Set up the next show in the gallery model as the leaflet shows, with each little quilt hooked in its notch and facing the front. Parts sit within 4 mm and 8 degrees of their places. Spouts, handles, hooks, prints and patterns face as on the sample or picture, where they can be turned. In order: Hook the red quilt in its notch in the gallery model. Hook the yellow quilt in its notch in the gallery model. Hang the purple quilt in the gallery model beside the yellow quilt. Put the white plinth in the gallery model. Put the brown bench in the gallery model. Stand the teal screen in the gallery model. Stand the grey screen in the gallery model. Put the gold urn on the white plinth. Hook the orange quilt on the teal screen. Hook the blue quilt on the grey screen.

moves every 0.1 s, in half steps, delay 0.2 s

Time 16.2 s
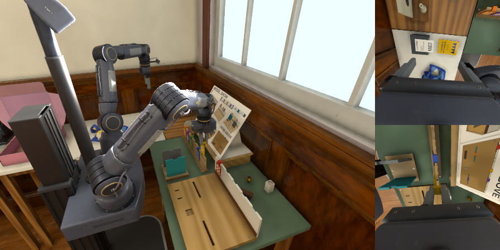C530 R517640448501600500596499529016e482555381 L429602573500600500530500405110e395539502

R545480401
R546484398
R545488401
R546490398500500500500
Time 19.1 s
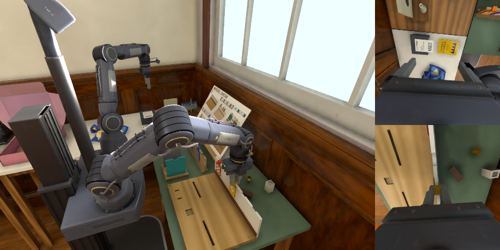C530 R544656396499600501596500529016e487561355 L429602573500600500530500405110e395539502

hold
R497500499500500500513
hold
hold
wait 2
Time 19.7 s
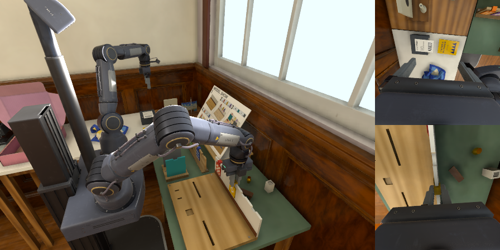C530 R544657396499600501596500529018e487562355 L429602573500600500530500405110e395539502

R499498498
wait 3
R499482498
R497466499
R496452502
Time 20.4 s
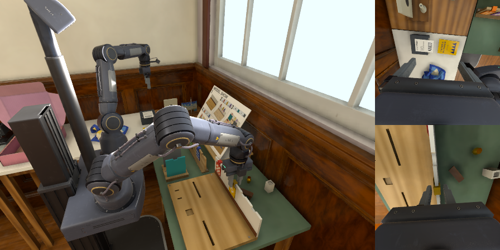C530 R544657396499600501596500529029e487562355 L429602573500600500530500405110e395539502

R494454507
R488464529
R478478555
R467486581503500501500
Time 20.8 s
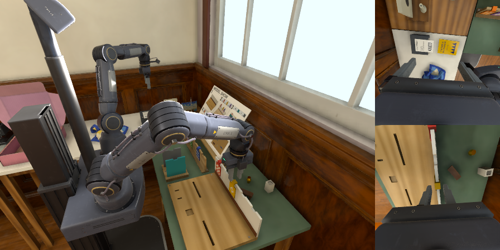C530 R543648397500600501596500529029e484559355 L429602573500600500530500405110e395539502

R459490598
R457494603504500500500
R456496606504498500500
R457498603504500500500
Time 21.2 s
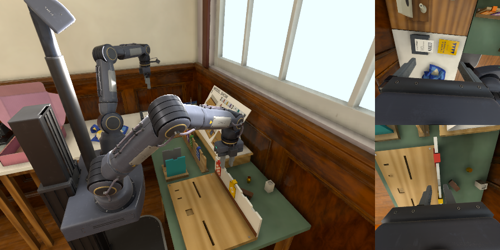C530 R536645415499600503596500529029e484557362 L429602573500600500530500405110e395539502

R456498606505500502500
R456498606
R457500603504500500500
R456502606504500500500
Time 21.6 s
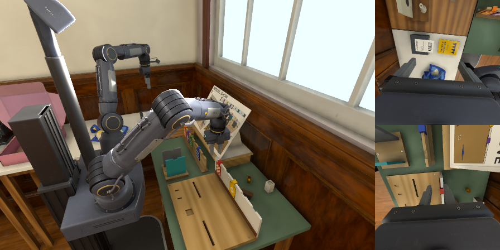C530 R526645440498600506596500530029e486558376 L429602573500600500530500405110e395539502

R458502605504500500500
R457504603504498500500
R457504603504498500500
R456506606505500502500
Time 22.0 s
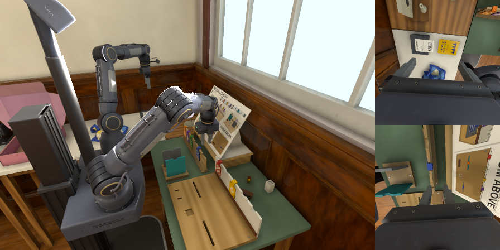C530 R517646462498600508595500530029e486561390 L429602573500600500530500405110e395539502

R458506605
R461508602504500500500
R459510602504500500500
R458512600504500500500
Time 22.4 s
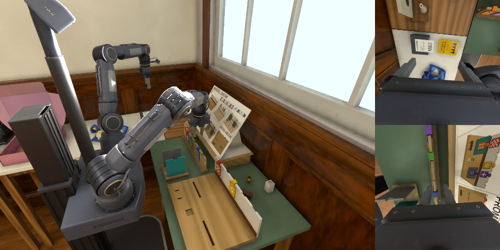C530 R509647482497599510595500530029e485565403 L429602573500600500530500405110e395539502

R458516600504500500500
R462520590504500500500
R466524578504500500500
R477526549
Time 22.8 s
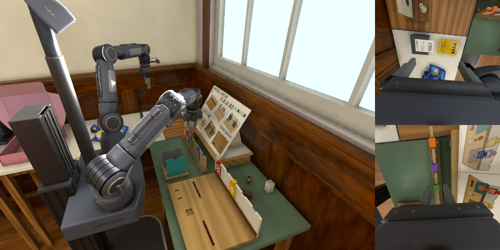C530 R499651505496599513595500530029e479577424 L429602573500600500530500405110e395539502

R492526521
R498516505
hold
R498498496
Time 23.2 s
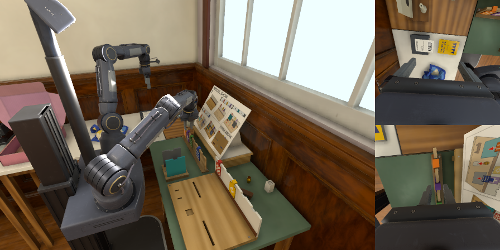C530 R497656513496599514595500530029e477583430 L429602573500600500530500405110e395539502

hold
R498500496
R499506498
R498514496
R500522496e511516500
R500528496500500500495
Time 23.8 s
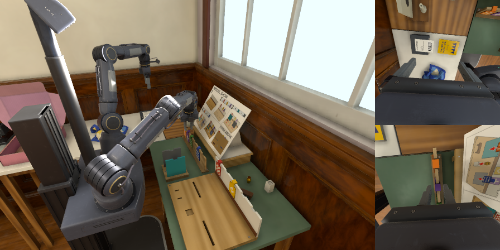C530 R497657513496599514595500530029e477583431 L429602573500600500530500405110e395539502

R498526496
R497518497
R498510496
hold
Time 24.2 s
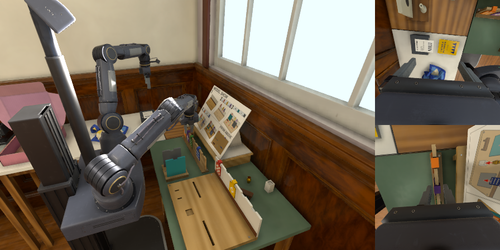C530 R497662512496599514595500530029e478586431 L429602573500600500530500405110e395539502

hold
R499498498500500500489
hold
hold
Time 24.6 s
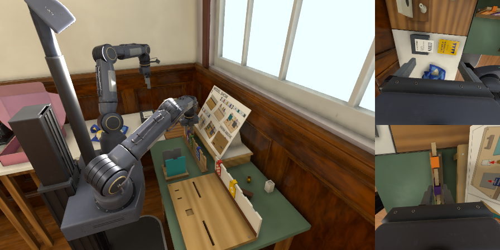C530 R497664512496599514595500530017e479586431 L429602573500600500530500405110e395539502

hold
R497486499502500499496
R498472496
R498462496
R499458498
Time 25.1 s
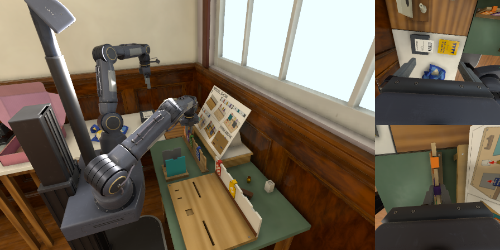C530 R497662512496599514595499530016e478585430 L429602573500600500530500405110e395539502

R497448499
R497436499
R498430496
R501438491
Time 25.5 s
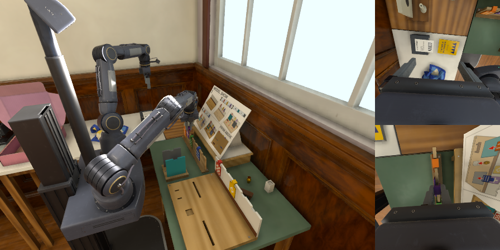C530 R497653512496599514595499530016e477581429 L429602573500600500530500405110e395539502

R509452475
R516462452
R525472426
R530476407
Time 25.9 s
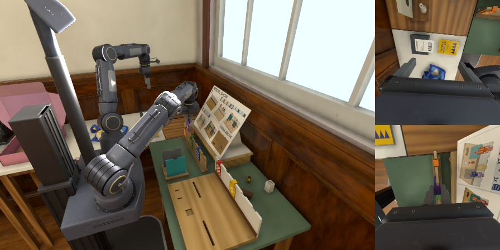C530 R498641509496599514595499530016e477575424 L429602573500600500530500405110e395539502

R535480398
R536484396
R536486396
R536488396
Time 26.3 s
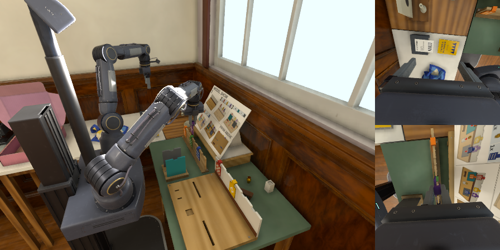C530 R505637490496599515595499530016e482564406 L429602573500600500530500405110e395539502

R536490396
R538490395
R538490395
R537492393e502488423
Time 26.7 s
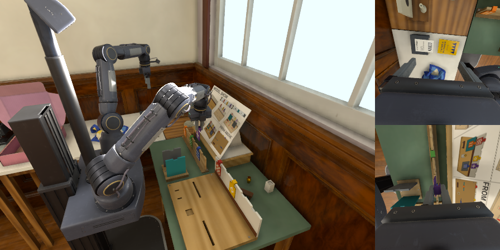C530 R513635469496599515595499530016e484558389 L429602573500600500530500405110e395539502

R535494394
R535494398
R535494398
R536496396
